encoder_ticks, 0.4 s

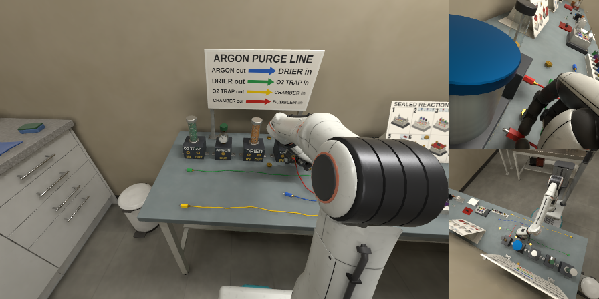R joints 1 13 104 -63 68 97, 642 -145 888, 23 0 -97, 2 -100 0, 0, tips 25 50 155, 29 77 158, 9 64 89, -15 61 79, -31 60 72. Torso joints 362. Base. Camera 28 161 1441, 79 4 -62, 6 -100 0
2064,2194,3232,1326,2818,3148,0,25,50,155,29,77,158,9,64,89,-15,61,79,-31,60,72,362,0,0,2048

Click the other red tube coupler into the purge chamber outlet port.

2064,2214,3206,1326,2820,3146,0,27,61,149,28,67,152,9,64,88,-15,62,79,-31,60,71,362,0,0,2048
